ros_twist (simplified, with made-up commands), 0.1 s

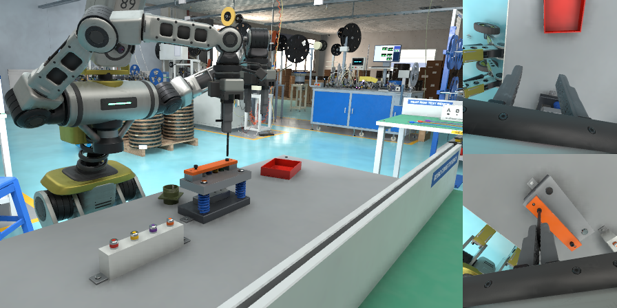R 454 86 1000, 0 0 -100, 86 -50 0, 5. L 375 310 1022, 0 0 -100, 100 0 0, 50. Base. Camera 1033 -564 1143, -63 74 -24, 75 66 2

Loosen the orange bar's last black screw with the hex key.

right_twist: {linear: {x: -0.003, y: -0.003, z: -0.006}, angular: {x: 0.00, y: 0.00, z: 0.00}}
right_gripper: {position: 0.000}
left_twist: {linear: {x: 0.000, y: 0.000, z: 0.000}, angular: {x: 0.00, y: 0.00, z: 0.00}}
left_gripper: {position: 0.050}
cmd_vel: {linear: {x: 0.000, y: 0.000}, angular: {z: 0.00}}
